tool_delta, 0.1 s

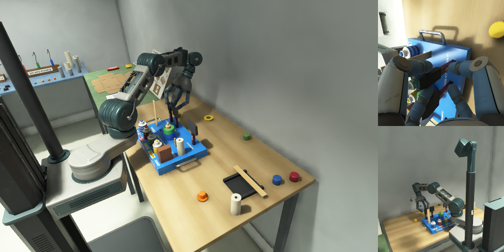R -128 536 1083, -50 81 -30, 86 42 -30, 46, tips 0 -34 158, 31 0 156, 0 31 157, -34 0 157. Base. Camera 676, -4 53 85, 100 8 0

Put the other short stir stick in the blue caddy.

R500500500500500500502t500501500i503500501m500503501r501500500 B500500500
